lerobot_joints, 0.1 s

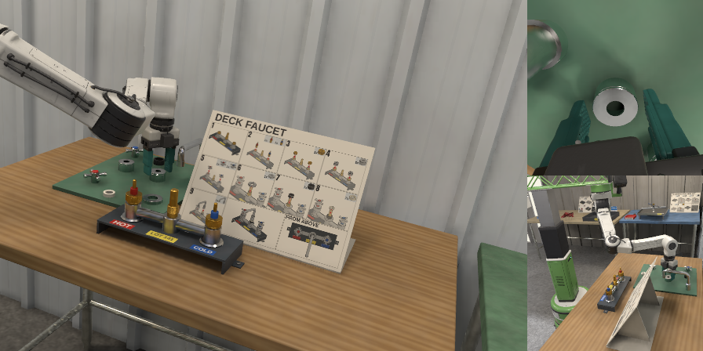R joints 81 61 -91 95 61 -92 150, 762 -329 46, 0 0 -100, -70 72 0, 57. Torso joints 508. Base. Camera -639 -658 606, 94 2 -35, 7 -99 14
{"j1.pos": 80.9, "j2.pos": 61.0, "j3.pos": -90.9, "j4.pos": 95.0, "j5.pos": 61.1, "j6.pos": -91.6, "j7.pos": 149.6, "grip.pos": 61, "t1.pos": 508.5, "forward.pos": 0.0, "left.pos": 0.0, "turn_left.pos": 0.0}

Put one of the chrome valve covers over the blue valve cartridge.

{"j1.pos": 80.8, "j2.pos": 60.7, "j3.pos": -92.3, "j4.pos": 93.9, "j5.pos": 60.6, "j6.pos": -89.9, "j7.pos": 149.4, "grip.pos": 61, "t1.pos": 508.0, "forward.pos": 0.2, "left.pos": 0.2, "turn_left.pos": 0.0}
